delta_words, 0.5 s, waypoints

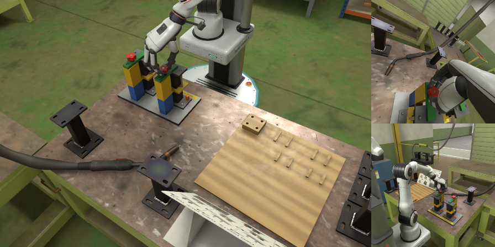R -121 737 930, -1 100 1, -90 0 -43, 24, tips 11 44 175, 32 86 177, 5 94 179, -17 85 173, -39 88 155. Base. Camera 981, -4 76 65, 100 5 0

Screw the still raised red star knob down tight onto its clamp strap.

R left 1 up 1 away 3 ccw 6 open 8t500494500i499506500m500505500r500506500l500506500 B500500500
